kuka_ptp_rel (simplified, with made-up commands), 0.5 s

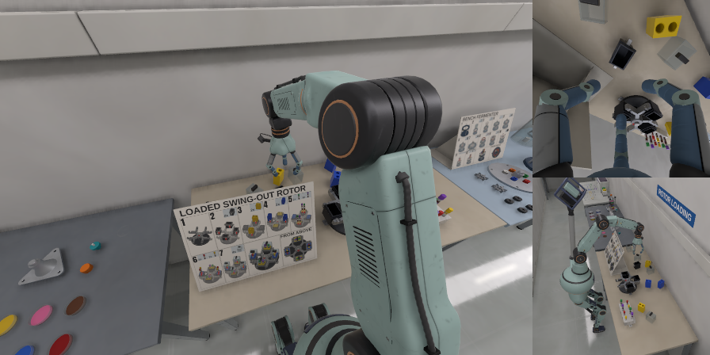R joints -2 25 81 -8 73 83, 507 -15 208, -13 -13 -98, 21 -97 10, 68, tips 0 -42 147, 36 21 146, -36 21 147. Torso joints 255. Base. Camera 51 188 683, 66 -18 -73, -27 -96 0

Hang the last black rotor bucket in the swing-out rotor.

PTP_REL {A1 1.62, A2 5.59, A3 1.78, A4 3.52, A5 -5.37, A6 18.00}
GRIP(67.6)
